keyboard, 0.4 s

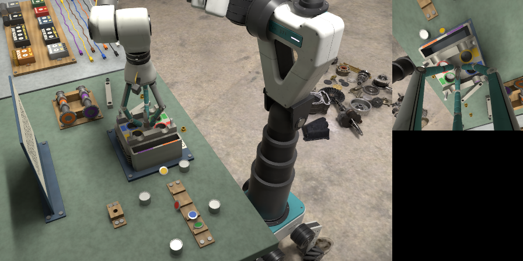R -141 677 780, 0 100 0, -87 0 50, 24, tips 0 -18 200, 16 9 200, -16 10 199. Camera 777, 0 68 74, 100 0 0

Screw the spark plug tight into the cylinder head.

> q51 x1
